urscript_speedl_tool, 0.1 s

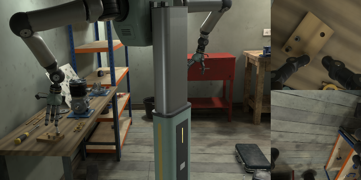R 419 393 1837, -23 96 13, -96 -21 -18, 117, tips 0 -68 145, 23 67 147, 0 67 147, -23 67 147. L -469 483 1248, -24 97 -2, -24 -3 97, 18, tips 0 18 145, 23 -103 129, 0 -17 147, -23 -102 129. Base. Camera 596, -1 27 96, 100 5 0

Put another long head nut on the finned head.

speedl(in_tool([0.000, 0.000, 0.000, 0.00, 0.00, 0.00]), a=5) # right
rq_move(17) # right
set_thumb([0.000, 0.000, 0.000]) # right
set_index([0.000, 0.000, 0.000]) # right
set_middle([0.000, 0.000, 0.000]) # right
set_ring([0.000, 0.000, 0.000]) # right
speedl(in_tool([0.054, -0.115, 0.094, 0.17, -0.06, -0.37]), a=5) # left
rq_move(219) # left
set_thumb([0.000, 0.000, 0.000]) # left
set_index([0.000, 0.000, 0.000]) # left
set_middle([0.000, 0.000, 0.000]) # left
set_ring([0.000, 0.000, 0.000]) # left
set_base([0.000, 0.000, 0.00])
